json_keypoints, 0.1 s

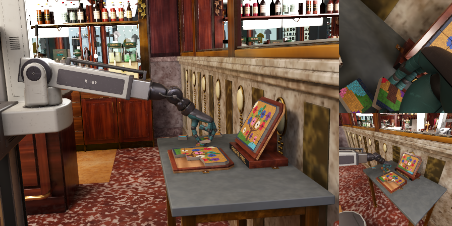R 694 -45 55, 8 0 -100, 100 -6 8, 37, tips 15 17 122, 23 69 123, 6 69 123, -8 29 66, -17 31 57. Base. Camera 312 -1484 410, 16 97 -16, 98 -17 -4
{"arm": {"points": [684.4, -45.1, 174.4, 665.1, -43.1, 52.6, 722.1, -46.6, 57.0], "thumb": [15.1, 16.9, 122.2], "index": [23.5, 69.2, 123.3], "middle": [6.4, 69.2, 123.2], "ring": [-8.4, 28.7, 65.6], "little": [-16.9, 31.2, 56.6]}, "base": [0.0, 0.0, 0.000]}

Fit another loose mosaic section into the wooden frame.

{"arm": {"points": [657.0, -104.5, 174.5, 648.1, -103.6, 53.0, 690.4, -106.9, 57.3], "thumb": [17.0, 37.9, 117.3], "index": [22.1, 57.6, 121.1], "middle": [5.5, 57.9, 119.0], "ring": [-8.5, 28.7, 63.8], "little": [-16.4, 31.4, 57.2]}, "base": [0.0, 0.2, 0.000]}
